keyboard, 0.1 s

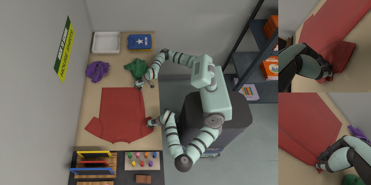R -20 1315 827, 0 100 0, -100 0 0, 0, tips 13 30 105, 18 43 106, 5 43 105. L 66 1315 519, 0 100 0, 100 0 0, 0, tips 12 -31 105, 18 -40 105, 3 -41 106. Base. Camera 2129, -1 86 52, 100 1 0

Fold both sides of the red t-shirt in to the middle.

R> r2 l1 L> a1 r8 l1
